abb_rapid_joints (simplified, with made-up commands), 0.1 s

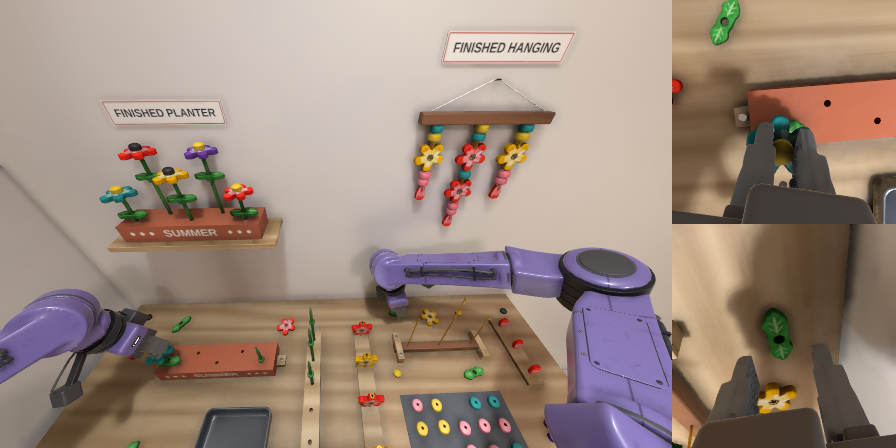R joints 103 54 61 113 -72 -103 11, 468 -287 48, 7 -34 -94, 98 -14 12, 42. L joints 134 84 45 125 -67 -84 39, 452 318 128, 25 -12 -96, -43 -90 0, 17. Torso joints 712. Base. Camera 135 -19 642, 78 -18 -60, -22 -97 0
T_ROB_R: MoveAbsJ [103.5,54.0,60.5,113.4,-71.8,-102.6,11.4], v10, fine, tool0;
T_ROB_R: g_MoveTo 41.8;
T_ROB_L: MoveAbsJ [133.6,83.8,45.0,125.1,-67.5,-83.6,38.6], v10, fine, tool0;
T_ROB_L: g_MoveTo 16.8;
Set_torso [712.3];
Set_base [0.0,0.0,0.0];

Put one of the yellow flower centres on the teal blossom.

T_ROB_L: MoveAbsJ [133.9,85.1,45.0,125.6,-67.6,-84.5,38.5], v60, fine, tool0;
T_ROB_L: g_MoveTo 0.0;
